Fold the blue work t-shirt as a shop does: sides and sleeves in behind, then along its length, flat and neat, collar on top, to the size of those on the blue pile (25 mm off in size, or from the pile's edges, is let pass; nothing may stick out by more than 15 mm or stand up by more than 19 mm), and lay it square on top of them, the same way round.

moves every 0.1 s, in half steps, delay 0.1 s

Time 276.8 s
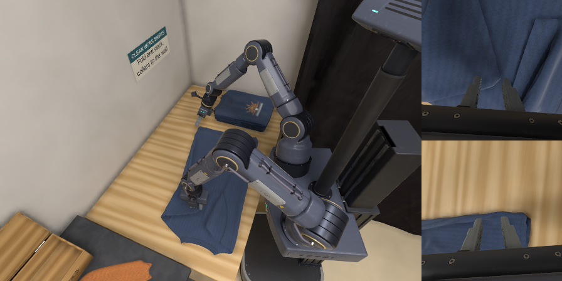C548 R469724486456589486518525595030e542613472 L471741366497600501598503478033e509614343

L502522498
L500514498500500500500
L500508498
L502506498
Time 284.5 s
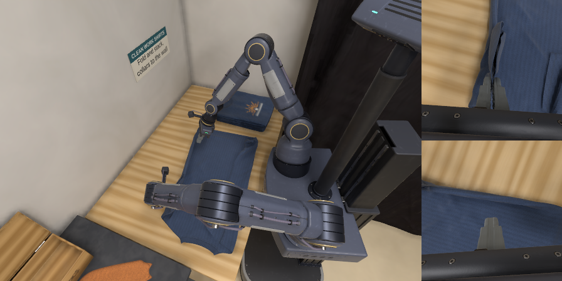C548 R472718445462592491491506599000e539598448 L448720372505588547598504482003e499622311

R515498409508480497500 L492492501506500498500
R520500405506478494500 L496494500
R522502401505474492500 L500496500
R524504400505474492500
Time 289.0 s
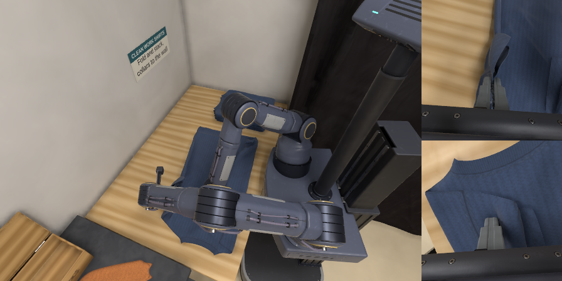C548 R495744347501598479417513555000e516617387 L444718373507586551598502482003e497625311

R481498515498502506500 L492496503
R481498517 L490494503498502496500
R479498516498500504500 L490494503498502496500
R479498516500500504500 L490496503500502496500
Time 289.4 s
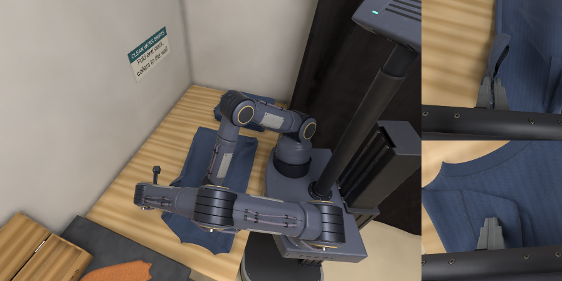C548 R490744350498598478417511555000e515617389 L442718373511585551598499480003e496627312

R479498514500500506500 L492496503500502498500
R479498514500502506500 L492496503500502496500
R479500516498502504500 L492494503
R481500515498500504500 L492494503500502498500
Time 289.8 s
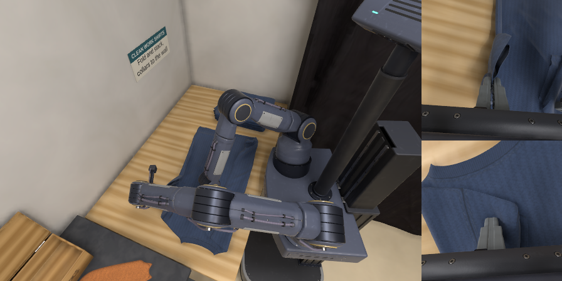C548 R485744353495597478417508556000e514618392 L440717374514585551598497479003e494630314

R483498513500500504500 L494496504500502498500
R483498513500500504500 L494496504500502496500
R483498513500502504500 L494496502
R487498511498502504500
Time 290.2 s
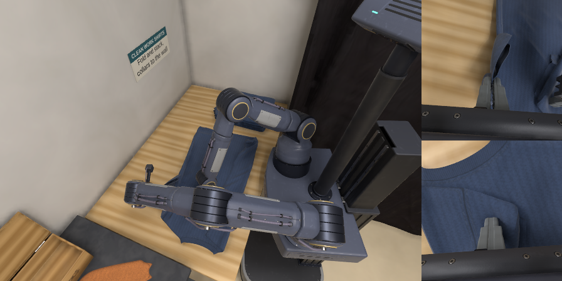C548 R481744355493597477417507556000e512618395 L438716374516585551597495478003e493633315

R489498509 L500498500
R496500506500500502500 L500498500
hold
L502498500
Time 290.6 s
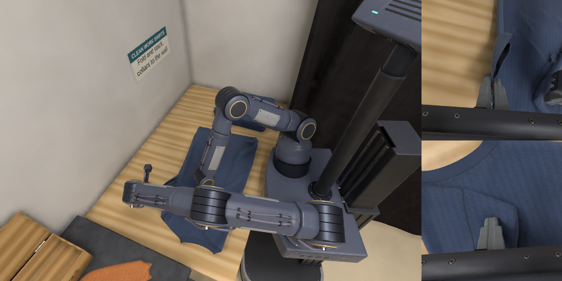C548 R478744357490597476418506556000e511619397 L437716375517585551597494478003e493634316

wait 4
R502498500
R504492500500498500500
R504484500500496500500
R506476500500494502500
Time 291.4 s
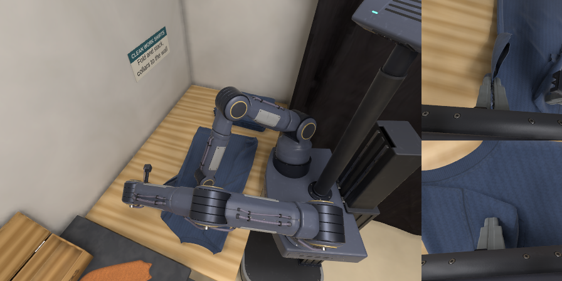C548 R478744357490597476417505556000e512618397 L437716374517585551597494478003e493634316

R504470502502492502500
R500466506502488502500
R491464511504486502500
R487470517504486502500
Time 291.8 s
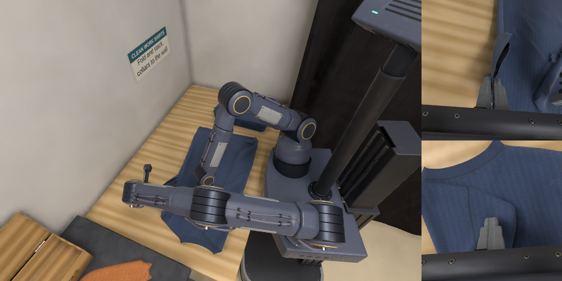C548 R479739357490597476415504552000e514614399 L437716374517585551597494478003e493634316

R485478517504484502500
R484486519504484502500
R484490519506484502500
R487492517506488502500
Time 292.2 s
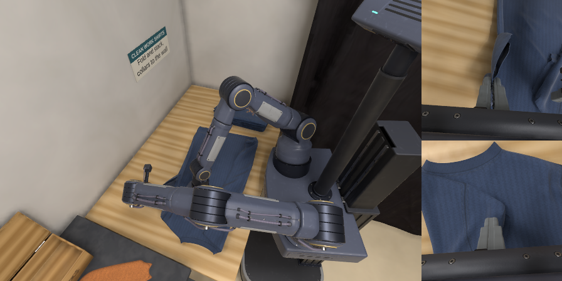C548 R475734361491597478409501541000e515612402 L437716374517585551597494478003e493634316

R487494513504490502500
R491496511502492500500
R493498507502492500500
hold
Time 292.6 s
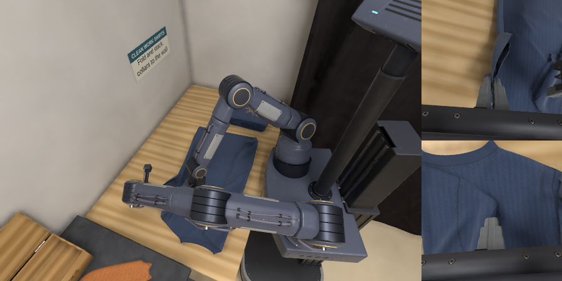C548 R472733364492598480406499534000e514612404 L437716374517585551597494478003e493634316

R500500502
hold
hold
R500498506498506500522
R495498512498512500500
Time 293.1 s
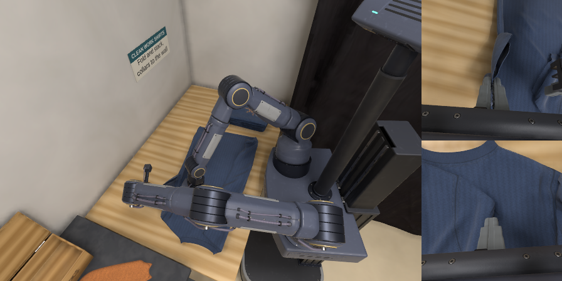C548 R472733365492598481405499532000e514613405 L437716374517585551597494478003e493634316

R492500519498520500500
R490504521498524500500
R490508521496530500500
R490510519496534500500
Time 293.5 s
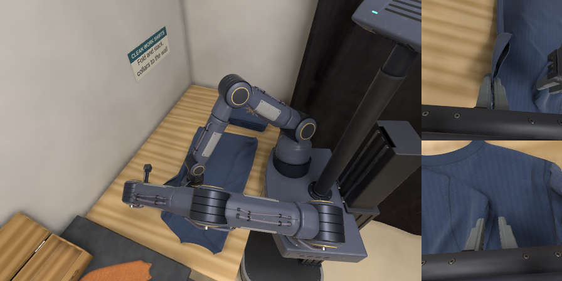C548 R470733368490598480410500543022e514612406 L437716374517585551597494478003e493634316

R495514516496534498500
R497520512496534498500
R499524508496530500500
R500526502498524500500
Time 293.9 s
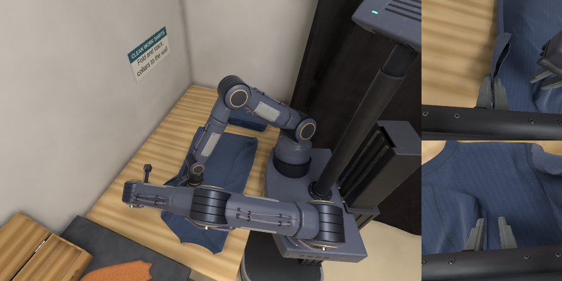C548 R468736371487597480424503564022e513614405 L437716374517585551597494478003e493634316

R502532500498514500500
R504534496
R508526495
R509510491
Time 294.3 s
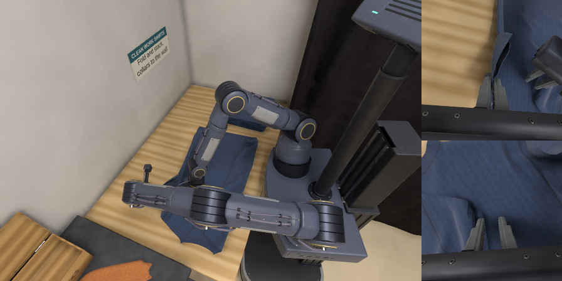C548 R468743371485597481431504573022e511618403 L437716374517585551597494478003e493634316

R513502489
R513500489
R511500491
R509500493
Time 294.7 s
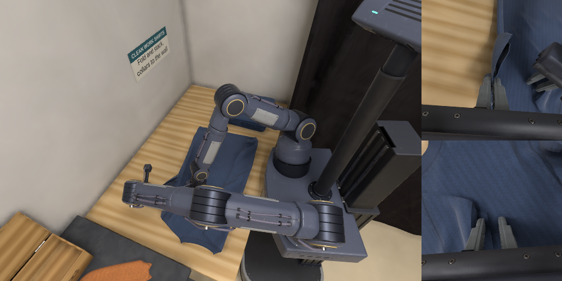C548 R470745369485597480431504572022e510619401 L437716374517585551597494478003e493634316

R506502496
R504504498
hold
hold
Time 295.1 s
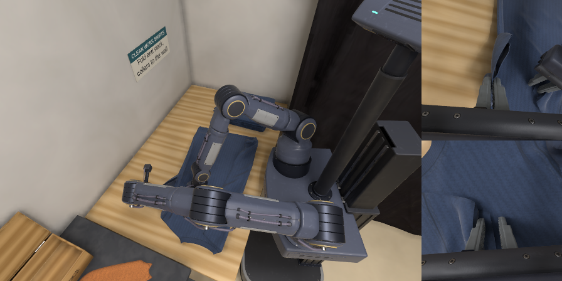C548 R471746368485597481431504572022e511619399 L437716374517585551597494478003e493634316

R502500500
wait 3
R502500500500500500497
hold
R502500498
hold
R502500500500500500497
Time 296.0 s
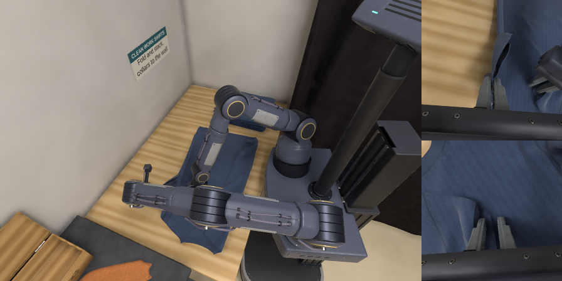C548 R471746368485597480431504572019e510619399 L437716374517585551597494478003e493634316

hold
R502500500500500500497
hold
R502500500500500500497
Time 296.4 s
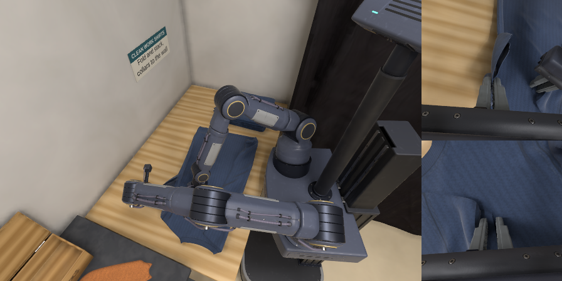C548 R471746368485597480431504572013e510619399 L437716374517585551597494478003e493634316

hold
R500500502500500502497
hold
R502500502502500500497
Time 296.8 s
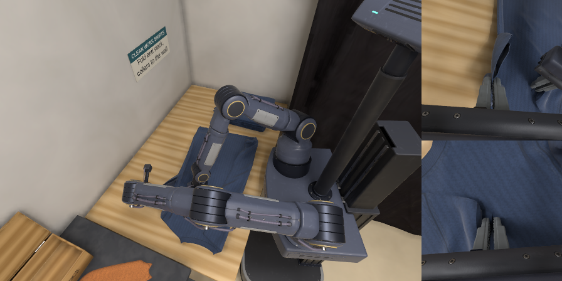C548 R471746368485597480431504572006e510619399 L437716374517585551597494478003e493634316

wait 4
R502502500500500500507
hold
R504500498
hold
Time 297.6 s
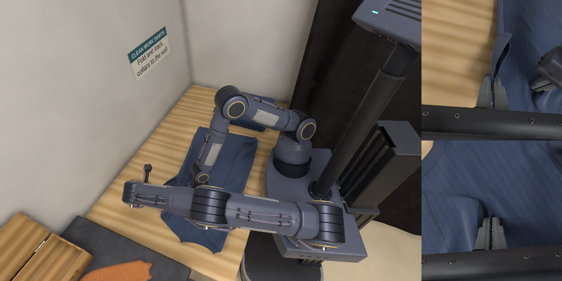C548 R471746368485597481431504572002e511619399 L437716374517585551597494478003e493634316

R504502498
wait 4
R504500498500500500490
hold
R504496500
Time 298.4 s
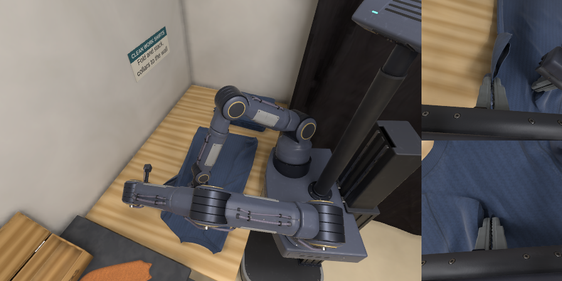C548 R472746368485597481431503572002e511619398 L437716375517585551597494478003e493634316

R504490500
R506480498498498500500
R506472498498496502500
R508468499498494502500
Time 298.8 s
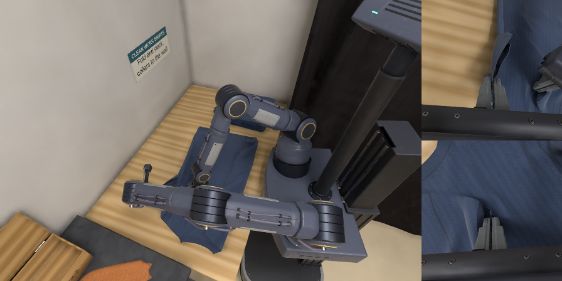C548 R472744367485597481431504572002e512617399 L437716374517585551597494478003e493634316

R508466497500494502500
R506466496500494500500
R506470498500496500500
R506476498
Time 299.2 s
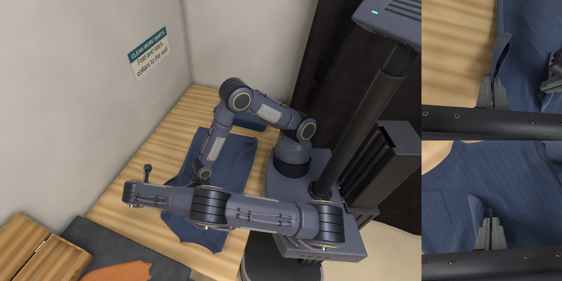C548 R473737367485597479428504569002e515612401 L437716374517585551597494478003e493634316

R504482498500498502500
hold
hold
hold
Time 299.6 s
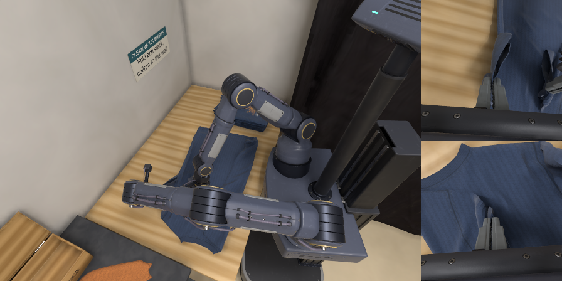C548 R474733366485597479427503568002e517610402 L437716374517585551597494478003e493634316

hold
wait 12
R504490500500498500500
R506482498500496500500
R508472497500494502500
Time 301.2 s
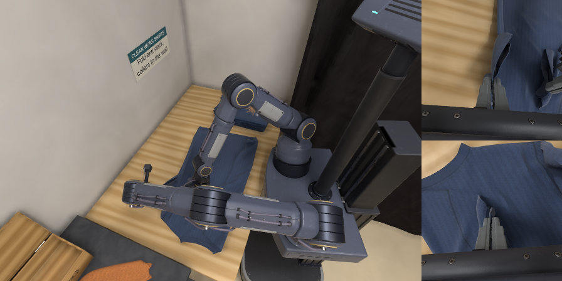C548 R474733366485597479426503568002e517609402 L437716374517585551597494478003e493634316

R510466495500494502500e520478500
R513460493500494502500
R515454491500492502500
R519450489500490502500
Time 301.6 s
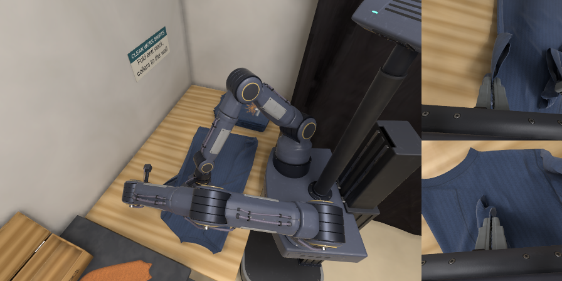C548 R476726365485596478424502565002e522605402 L437716374517585551597494478003e493634316

R523444486500488502500
R527442486502488502500
R531440484502488504500
R535438483500490504500
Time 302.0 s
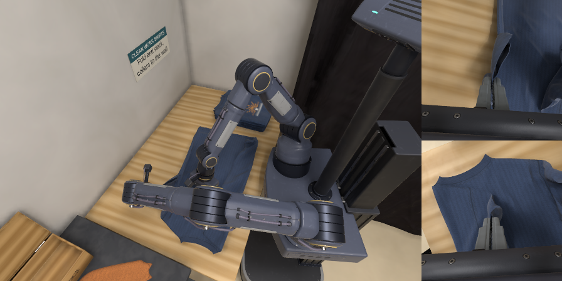C548 R480715363485596477419501559002e529598404 L437716375517585551597494478003e493634316

R540434479500490504500
R546432476500488504500
R550438476500488504500
R554448474498488504500
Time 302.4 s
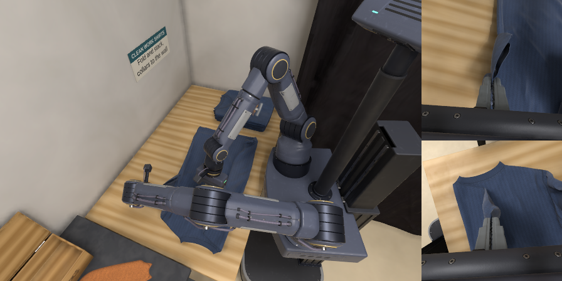C548 R487704359483596476415499553002e541590407 L437716375517585551597494478003e493634316

R558456473498488504500
R563466471498488504500
R567472469498488506500
R569480471498488506500
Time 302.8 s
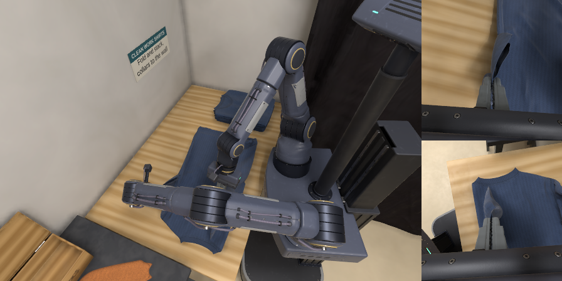C548 R500693353483595473411496545002e552585410 L437716375517585551597494478003e493634316

R568486473500490506500
R564498477500492504500
R556506480500494504500
R550514482
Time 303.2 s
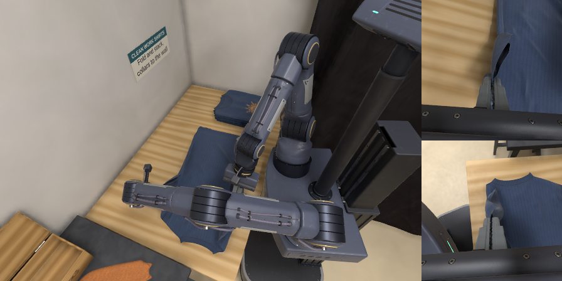C548 R512690348481594471408493539002e560582410 L437716375517585551597494478003e493634316

R543520483502498502500
R537524487502498502500
R531522488502496502500
R525518494
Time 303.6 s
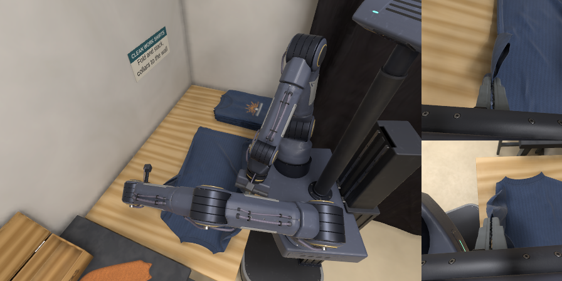C548 R521693344480594471407491536002e564582406 L437716375517585551597494478003e493634316

R520514496
R512508499
hold
hold
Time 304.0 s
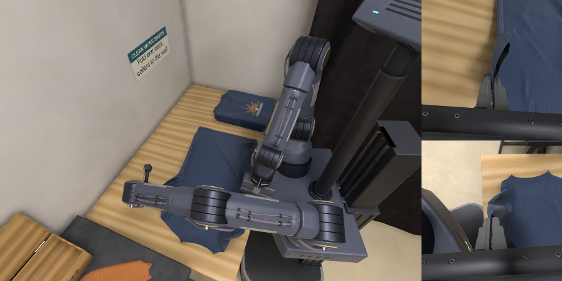C548 R526697343479594472407490535002e565582402 L437716374517585551597494478003e493634316

R502498500
R502498500500500502500
hold
hold
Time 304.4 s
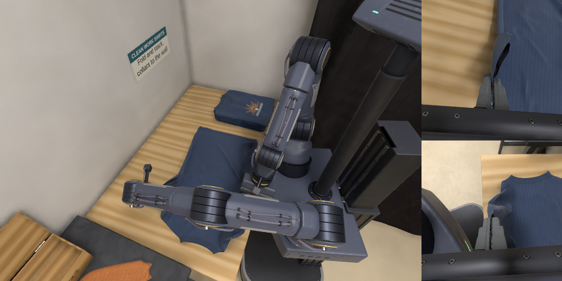C548 R526697343479594472407490535002e565582402 L437716374517585551597494478003e493634316

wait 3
R502492502
R500486504
R500476506498500500500
R497466508
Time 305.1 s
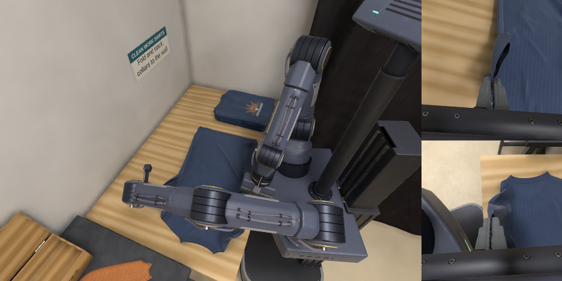C548 R526696343479594472407490535002e566582404 L437716374517585551597494478003e493634316

R497458512498500500500
R497454512498498498500
R499452510e517496543
R499452510498500500500e519496538
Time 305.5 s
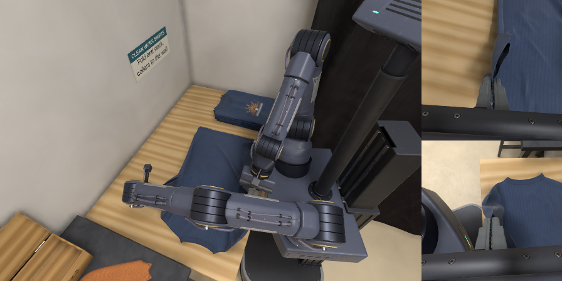C548 R525688345480593470407491535002e568581412 L437716374517585551597494478003e493634316

R501454508496500500500e517498537
R502460506
R502472504498500498500
R502480502
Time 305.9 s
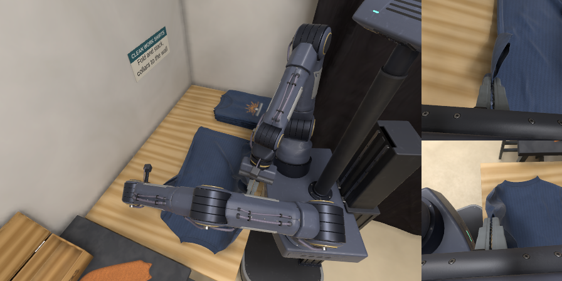C548 R524679347480593468407492535002e571580420 L437716375517585551597494478003e493634316

R502490502498500500500
hold
hold
hold
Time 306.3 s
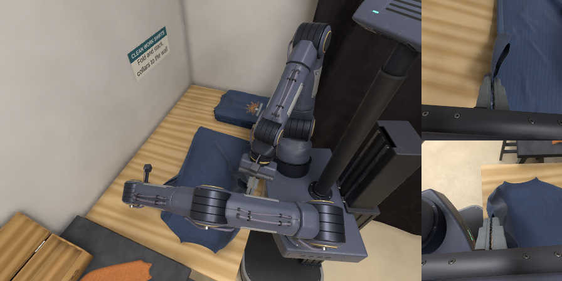C548 R524676347481592467407493535002e572581422 L437716375517585551597494478003e493634316

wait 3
R504500498
hold
hold
R502498500
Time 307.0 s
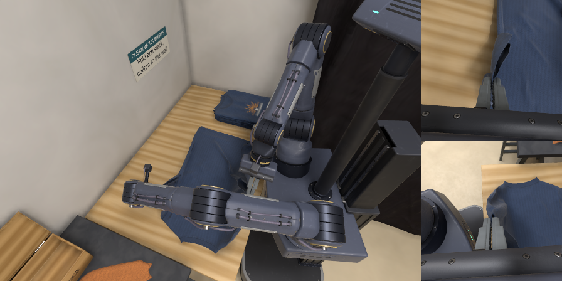C548 R524677347481592467407493535002e572581422 L437716375517585551597494478003e493634316

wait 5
R504504498
R506510494 L500498500
R509520489502500502500 L498500502
R511528485504500502500 L496500502
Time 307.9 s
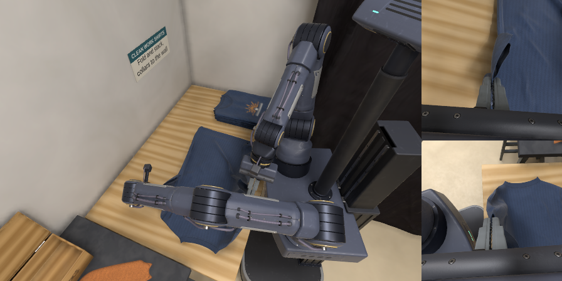C548 R525678346481592467407493535002e572580421 L436716375517585551597494478003e493634316

R513536483504500504500 L494500502502498502500
R513540483504500504500 L492500501
R511542483 L492502501502498502500
R511544485502500502500 L492502503502498502500
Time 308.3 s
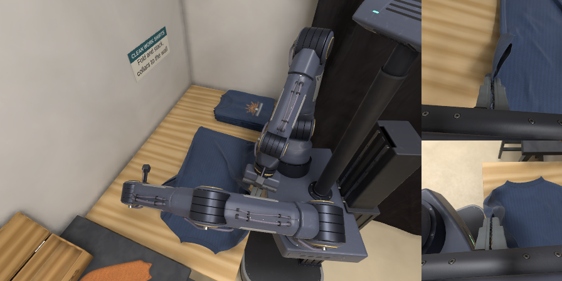C548 R527686343478593470407490535002e571580413 L435717375515584552598495479003e492635316

R509540489502500502500 L490502501502498504500
R509534491 L492500501
R506526494502500500500 L492500501502498502500
R504518496 L492502503502498502500
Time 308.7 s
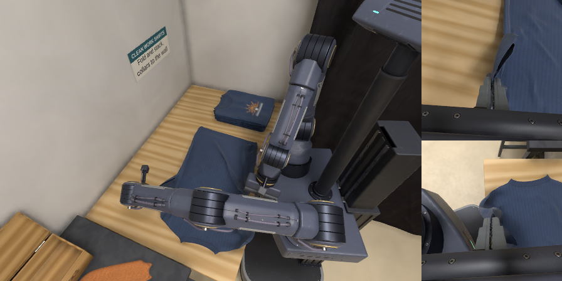C548 R528694340477593471407488535002e569582403 L432717375513584553598497480003e492637316

R498508500 L494502502502498502500
R492502503 L496500502
R485500509500502498500 L498498502
R479500512 L498500502502500502500
